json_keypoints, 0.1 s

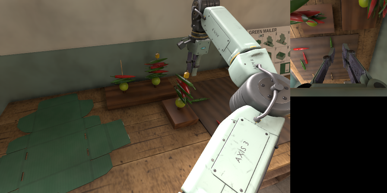R 834 -118 1029, 2 -5 -100, 94 35 0, 21. Base. Camera 240 12 1358, 75 11 -65, 15 -99 0
{"arm": {"points": [832.4, -112.4, 1149.1, 815.1, -125.1, 1029.3, 853.5, -110.7, 1029.3]}, "base": [0.0, 0.0, 0.000]}

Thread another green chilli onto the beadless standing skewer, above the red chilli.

{"arm": {"points": [828.9, -150.1, 1102.8, 810.8, -159.5, 982.8, 848.7, -144.1, 982.8]}, "base": [0.0, -0.1, 0.000]}
